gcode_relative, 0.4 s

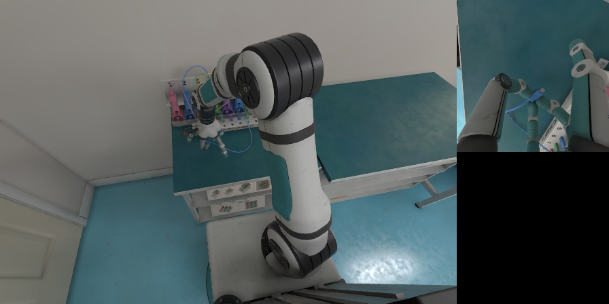R 532 168 73, -1 0 -100, 82 -58 -1, 11, tips 0 -13 132, 92 -30 144, 7 11 133, -8 11 132, -93 -30 143. Base. Head -10 56. Camera 12 175 756, 55 -10 -83, -17 -99 0

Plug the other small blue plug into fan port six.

G91 G1 X-0.2 Y-3.2 Z5.6 A0.0 B0.0 C0.0 S0.0
M100 (index) -1.5 0.6 0.6
M100 (middle) -0.3 0.2 -1.0
M100 (little) 1.3 0.4 0.5
